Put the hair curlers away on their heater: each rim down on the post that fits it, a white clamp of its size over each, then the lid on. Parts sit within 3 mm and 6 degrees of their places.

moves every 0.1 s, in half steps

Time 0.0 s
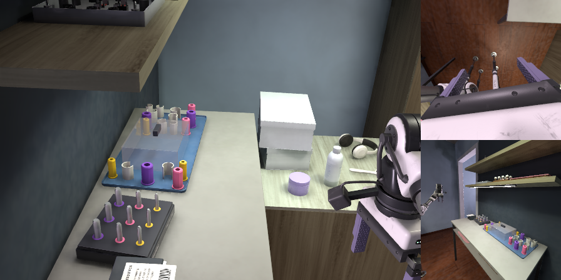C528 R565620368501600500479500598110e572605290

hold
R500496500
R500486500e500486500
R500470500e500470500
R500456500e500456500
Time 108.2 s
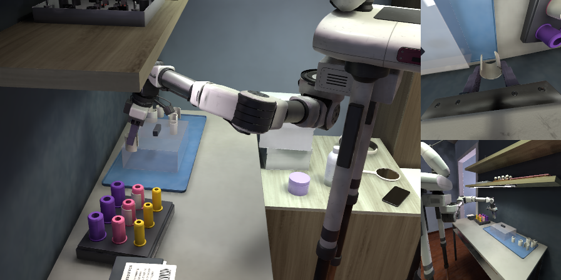C528 R443655537471596501496500400043e529601477

R481500371498508500500
R483500371498508500500
R483500371500508500500
R482500369500508500500
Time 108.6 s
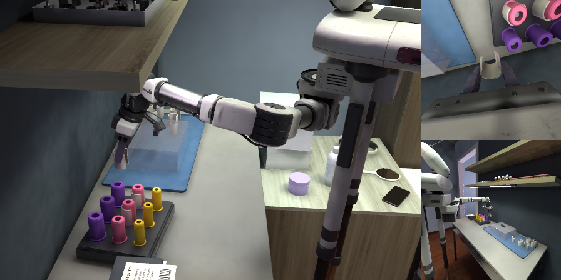C528 R439655511471596503490500401043e537605470

R481498371500508500500
R481500373500508500500
R481500371498508500500
R483504371498508500500
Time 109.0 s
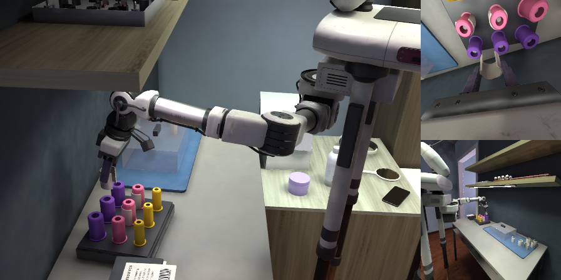C528 R436655485472596505484500401043e541609467

R483506375498506500500
R486512399500504500500
R489518429
R494516465498502500500
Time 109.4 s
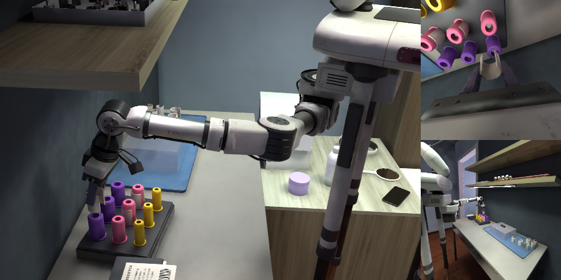C528 R433657465472596506480501402043e539613467

R497506486
hold
hold
hold
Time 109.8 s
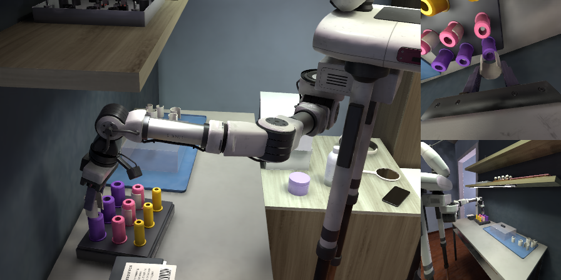C528 R433658463472596505480499402043e539613467

R500504500502502500500
R500510500
R500520500502502500500
R500530500
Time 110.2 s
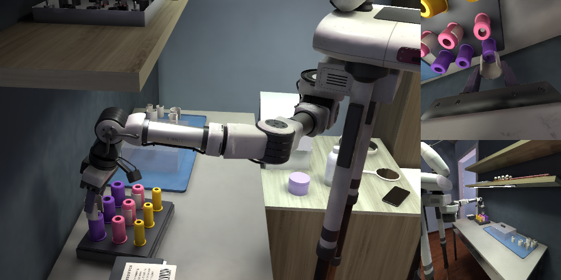C528 R433660463472596507479500402043e538614467

R500544500
R500556500
R500562500
R500562500500500500510
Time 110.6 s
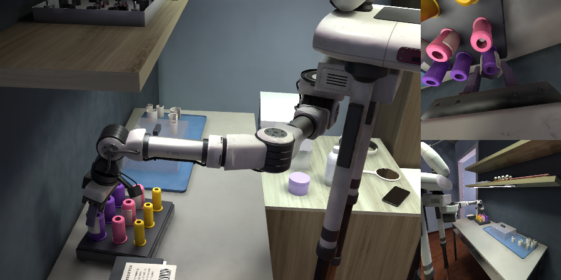C528 R433672463472596507479501402043e539619466

R500544500500500500508
R500524500
hold
hold
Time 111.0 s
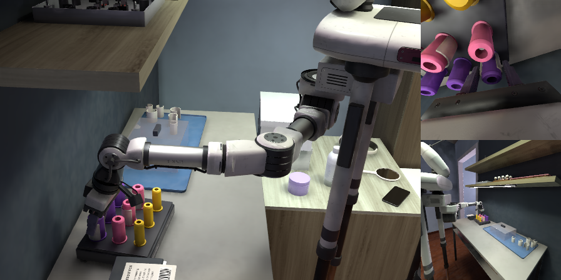C528 R433676463472596507479501402051e539622466

hold
hold
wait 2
R500470500
R501440504500500500496
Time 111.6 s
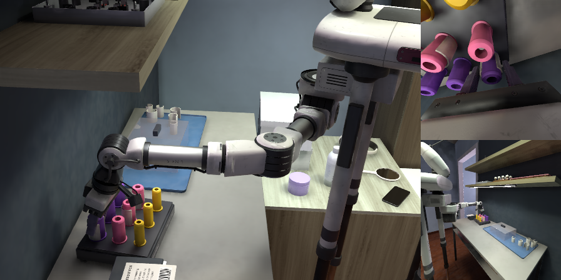C528 R433675463472596507479501402051e539622466

R505416528
R512420557500498498500
R519444592499496496500
R525474617499494494500e508476501
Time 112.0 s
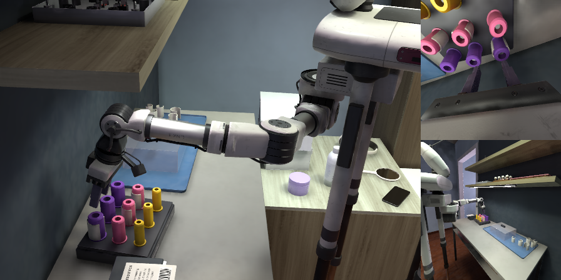C528 R435660473473596506480500402047e540613466

R528496633501494494500e500486502
R529500637501494494500e491484508
R529500637499492494500e484480513
R529502637499492494500
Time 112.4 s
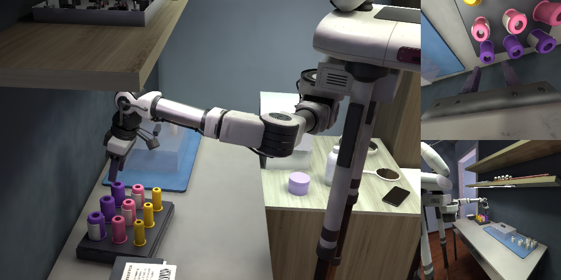C528 R440659500476597504485500401047e539609468

R529502635501492494500
R531502635501492492500
R531500635501490492500
R529500637501490492500
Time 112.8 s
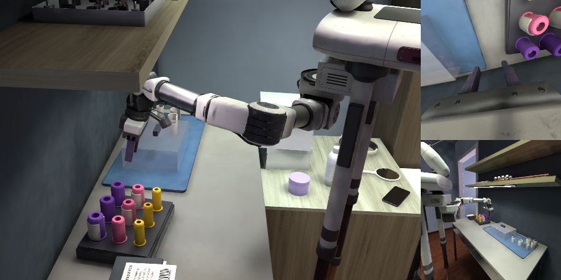C528 R447659527481598502491500400047e532605474

R529500635501490492500
R529500635501490492500
R531502635501490492500
R529500635501490492500
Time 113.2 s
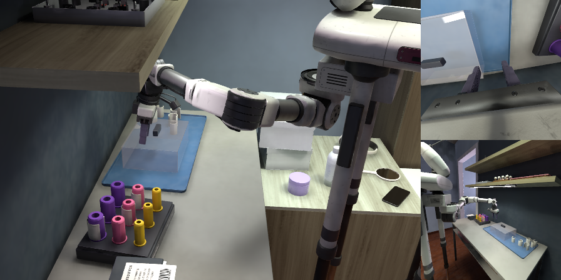C528 R452659554486599501499500400047e520601485

R529500637501490492500
R529500637501490492500
R531500635501492494500
R531500635501492494500
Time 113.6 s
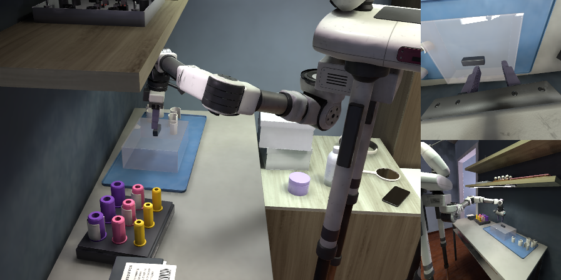C528 R458659581492600500505500400047e509599503

R529500635501492494500
R529500637501492494500
R531504637503492493500
R531510635503492493500e469520611
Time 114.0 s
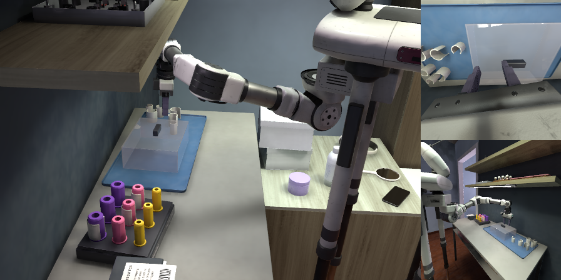C528 R464660608496600499511500401047e501599525

R527534625501492494500
R522558610501494496500
R515570572502494498500
R507564537
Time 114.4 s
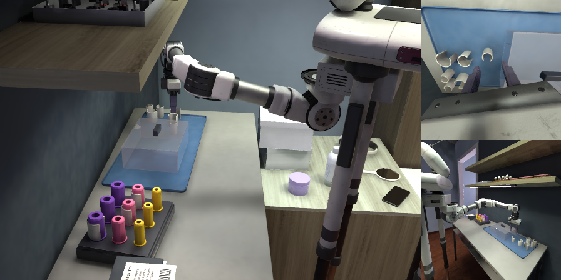C528 R469669630500600500516500401047e496605544

R502540510
R500516502
hold
hold
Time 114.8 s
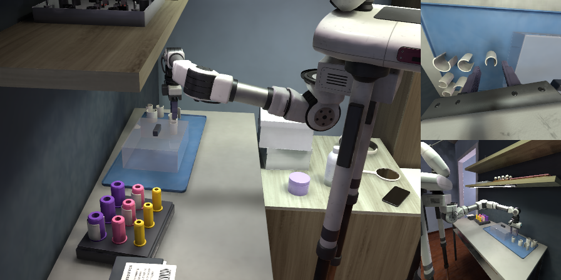C528 R469674631500600500517500401047e496608545

hold
hold
R498512500500498500500
R498526500
R498538500500498498500
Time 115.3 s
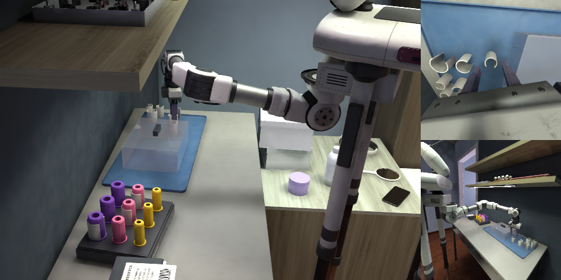C528 R469678631500600500517500402047e496609545

R500540502
R500542500
R500542500500500500475
R498532500
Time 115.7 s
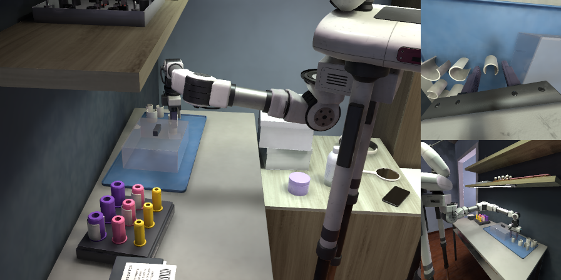C528 R469686631500600500518500402047e495613545

R500520500
R500510500
hold
hold
